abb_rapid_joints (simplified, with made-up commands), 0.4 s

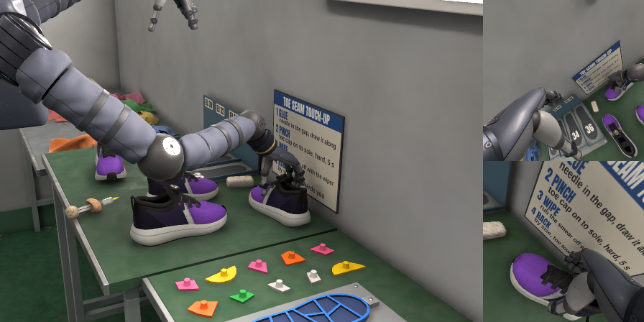R joints 46 17 -47 65 28 -57 23, 684 -129 934, 1 0 -100, 98 19 1, 78, tips 15 0 124, 21 94 125, 4 93 126, -12 94 122, -28 95 107. L joints 111 40 -79 115 80 -96 74, 488 114 1339, 0 0 -100, -100 0 0, 96, tips 15 12 123, 21 -106 124, 4 -106 125, -13 -107 122, -28 -104 102. Torso joints 846. Base. Camera 8 -1321 1504, 40 85 -34, 90 -43 0
T_ROB_R: MoveAbsJ [45.7,17.4,-46.5,65.4,27.6,-56.9,23.2], v10, fine, tool0;
T_ROB_R: g_MoveTo 78.3;
T_ROB_R: Set_thumb [15.1,0.0,124.2];
T_ROB_R: Set_index [21.3,93.5,125.3];
T_ROB_R: Set_middle [3.5,93.0,125.5];
T_ROB_R: Set_ring [-12.2,93.7,122.0];
T_ROB_R: Set_little [-27.8,95.2,106.6];
T_ROB_L: MoveAbsJ [111.4,39.5,-78.7,115.1,79.7,-96.2,73.9], v10, fine, tool0;
T_ROB_L: g_MoveTo 96.0;
T_ROB_L: Set_thumb [15.1,12.0,123.1];
T_ROB_L: Set_index [21.1,-105.7,124.2];
T_ROB_L: Set_middle [4.0,-106.2,125.3];
T_ROB_L: Set_ring [-12.5,-106.9,121.5];
T_ROB_L: Set_little [-28.1,-104.4,102.2];
Set_torso [846.0];
Set_base [0.0,0.0,0.0];

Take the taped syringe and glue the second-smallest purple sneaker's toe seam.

T_ROB_R: MoveAbsJ [48.7,19.3,-44.8,72.5,29.6,-65.5,23.7], v200, fine, tool0;
T_ROB_R: Set_thumb [15.3,-0.6,124.3];
T_ROB_R: Set_index [21.2,93.8,125.3];
T_ROB_R: Set_middle [3.6,93.2,125.6];
T_ROB_R: Set_ring [-12.1,93.9,122.0];
T_ROB_R: Set_little [-27.1,95.1,107.4];
